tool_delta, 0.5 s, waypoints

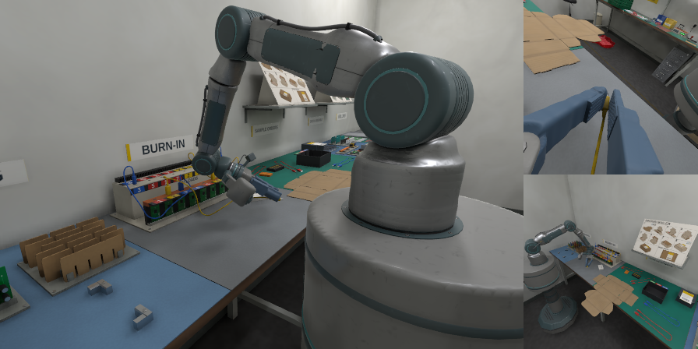R 47 310 863, 87 49 4, 5 -1 -100, 8. Base. Camera 1177, 0 27 96, 100 0 0

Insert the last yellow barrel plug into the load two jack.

R534508367496437557492 B500501500
